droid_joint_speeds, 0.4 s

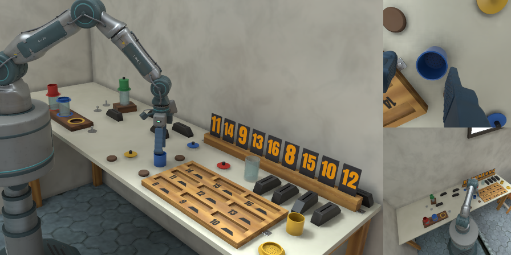R joints 40 52 89 0 39 0, 503 -397 79, 1 0 -100, 64 76 0, 69. Torso joints 246. Base. Camera -262 -1631 740, 55 75 -37, 81 -58 3

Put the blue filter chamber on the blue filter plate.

[-0.01, 0.11, -0.01, 0.00, -0.10, 0.01, 0.23, 0.000, 0.000, 0.000, 0.000]
